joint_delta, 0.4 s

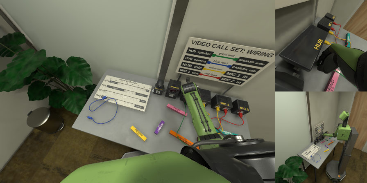R joints 7 25 85 -93 117, 443 -405 36, 28 14 -95, -42 -87 -25, 6, tips 14 36 124, 23 57 125, 6 57 125, -10 43 56. Torso joints 848. Base. Head -9 57. Camera 118 -10 761, 54 -8 -84, -15 -99 0

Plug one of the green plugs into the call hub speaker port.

R512499482509495494t503520493i498490496m500490495r500500500 B500500500 E501500
